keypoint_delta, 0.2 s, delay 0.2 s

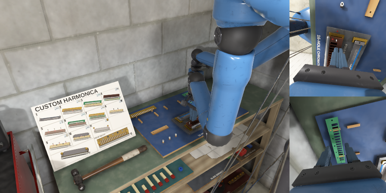R 303 697 1278, 0 100 0, 52 0 -85, 46. L 223 688 920, 0 100 0, -53 0 85, 3. Base. Camera 757, -2 51 86, 100 5 0

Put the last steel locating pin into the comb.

R500500500 L500506500498500503503500495 B500500500
